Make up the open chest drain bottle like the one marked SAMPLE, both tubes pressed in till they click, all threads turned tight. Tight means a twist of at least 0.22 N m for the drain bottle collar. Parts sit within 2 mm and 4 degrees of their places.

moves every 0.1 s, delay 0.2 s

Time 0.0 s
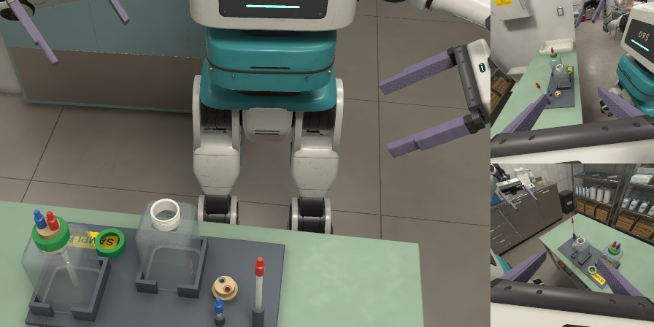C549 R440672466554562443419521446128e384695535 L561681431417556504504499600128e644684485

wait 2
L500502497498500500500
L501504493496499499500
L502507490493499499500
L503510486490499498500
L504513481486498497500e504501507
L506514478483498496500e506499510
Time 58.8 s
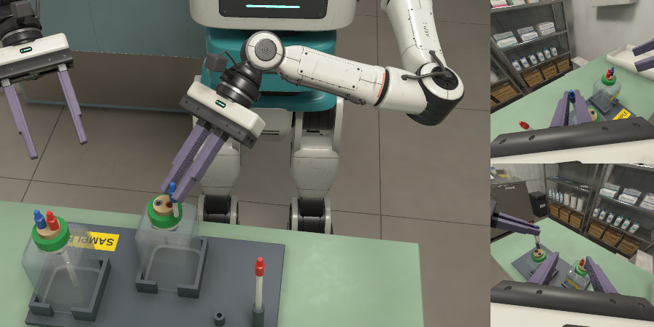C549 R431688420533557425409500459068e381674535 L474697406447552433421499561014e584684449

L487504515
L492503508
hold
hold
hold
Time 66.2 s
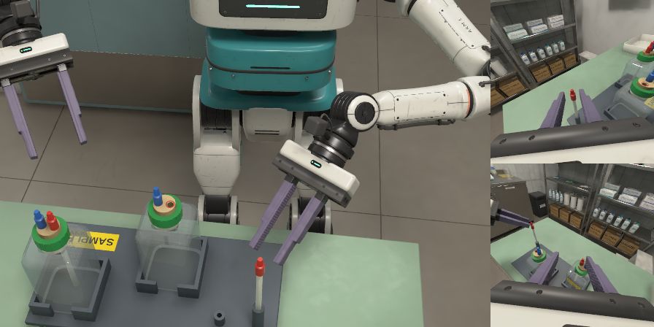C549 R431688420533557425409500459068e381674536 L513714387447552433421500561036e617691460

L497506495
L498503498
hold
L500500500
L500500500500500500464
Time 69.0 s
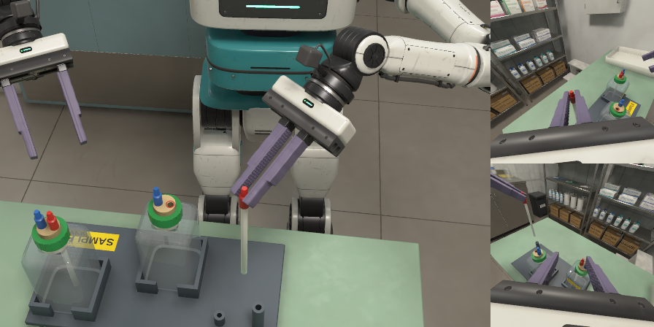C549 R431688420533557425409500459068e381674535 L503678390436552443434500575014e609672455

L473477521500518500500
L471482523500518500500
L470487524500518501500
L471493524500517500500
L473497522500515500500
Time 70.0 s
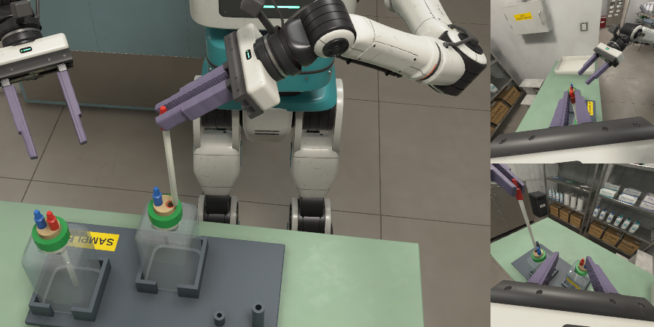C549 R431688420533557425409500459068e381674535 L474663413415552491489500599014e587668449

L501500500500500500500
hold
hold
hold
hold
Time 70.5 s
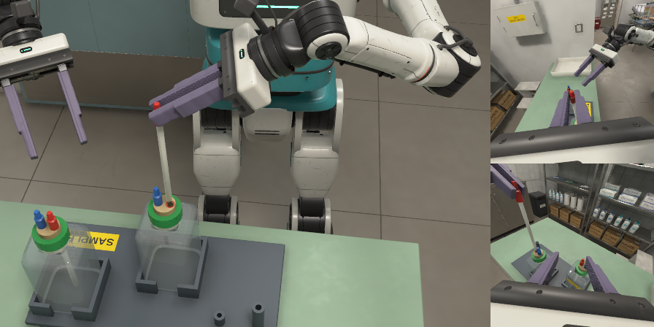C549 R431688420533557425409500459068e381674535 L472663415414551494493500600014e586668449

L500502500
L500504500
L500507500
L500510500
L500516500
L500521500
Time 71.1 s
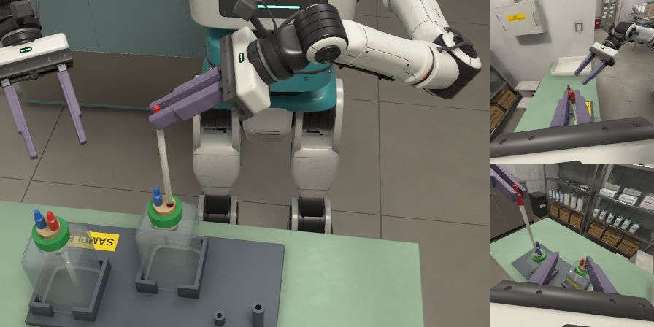C549 R431688420533557425409500459068e381674535 L472665415414551494493500600014e586669449

L500527500
L500532500
L500536500
L500536500
L500536500500500499500
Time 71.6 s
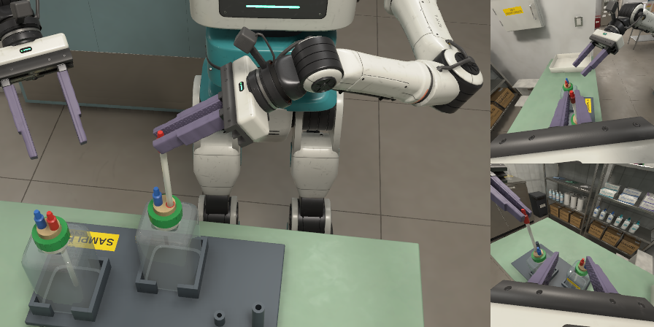C549 R431688420533557425409500459068e381674535 L472679415414551494493500600014e589677449

L500536500
L500535500
L500535500
L500533500
L500530500
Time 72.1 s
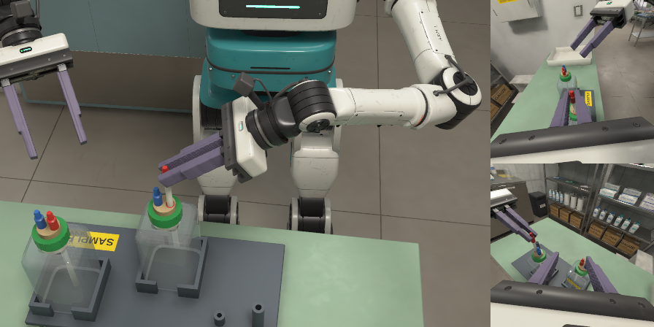C549 R431688420533557425409500459068e381674535 L472699415415552494493500600014e592688451

L501524500
L501517500
L500512500
L500511500
L500513500
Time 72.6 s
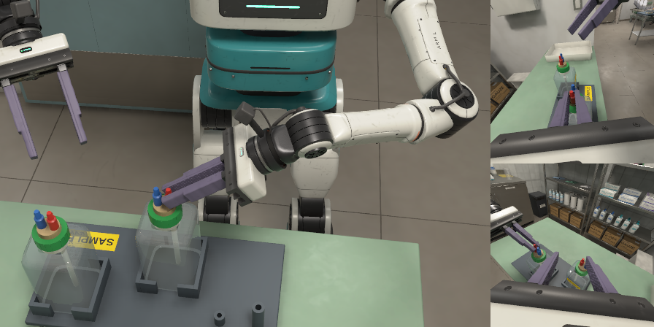C549 R431688420533557425409500459068e381674535 L472712415414551494493500600014e594696453

L500515500
hold
hold
L500512499
L500510499
L500506500
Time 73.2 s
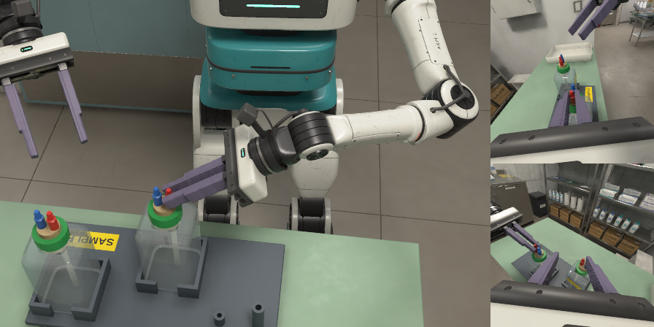C549 R432688420533557425409500459068e381674536 L472712415413550493493500600014e594698453

L500502500
L500500500
L500498500
hold
hold
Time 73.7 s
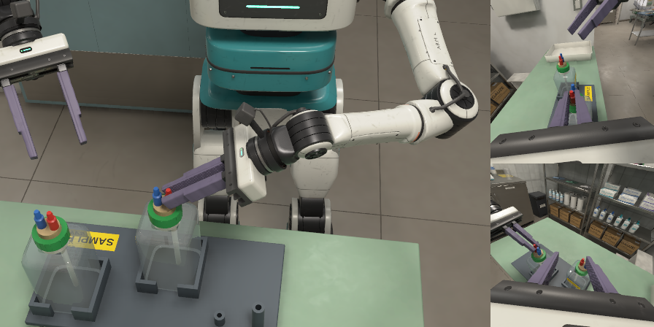C549 R431688420533557425409500459068e381674535 L472712415414551494493500600014e594697453

hold
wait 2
L500500500
L500502500500500500512
hold
hold
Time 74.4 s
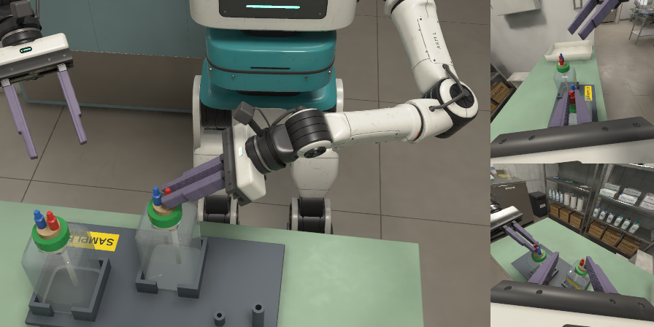C549 R431688420533557425409500459068e381674535 L472712415415552494493500600014e593696453

hold
hold
hold
L505496500
L511492501
L516486501
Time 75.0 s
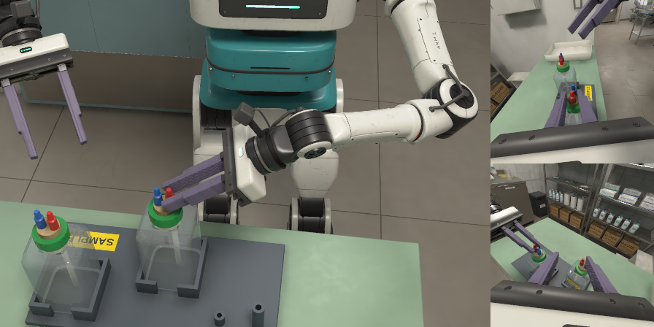C549 R431688420533557425409500459068e381674535 L472712415415552494493500600026e593696453

L520482502500500500534
L525477502
L528473502
L526472502
L522475502
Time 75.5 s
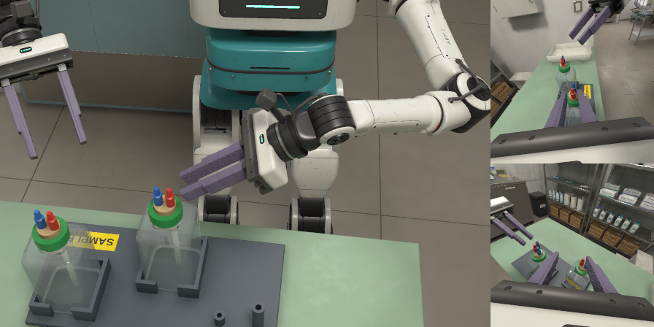C549 R431688420533557425409500459068e381674535 L481704415415552493492500600027e601693454

L517479501
L512484501
L507492501
hold
hold
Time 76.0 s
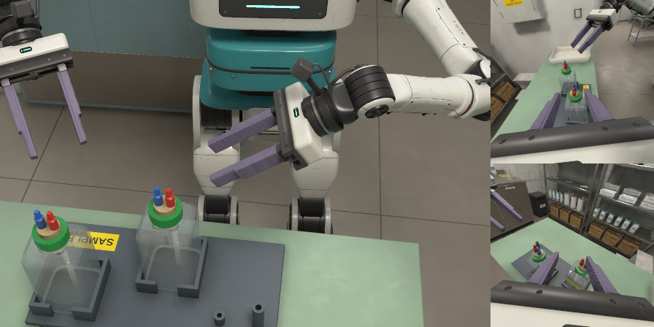C549 R431688420533557425409500459068e381674536 L493691416415552494492500600060e609688455

hold
hold
hold
hold
hold
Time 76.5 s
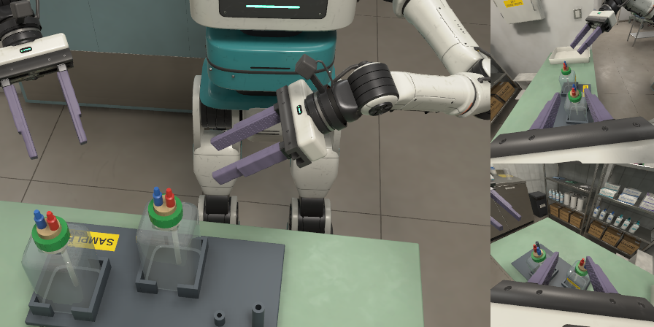C549 R431688420533557425409500459068e381674535 L493690416415552494493500600060e609687455

hold
hold
hold
hold
hold
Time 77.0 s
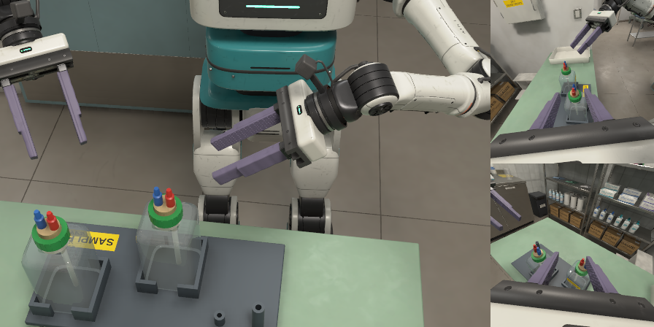C549 R431688420533557425409500459068e381674535 L493690416415552494493500600060e609687455

done
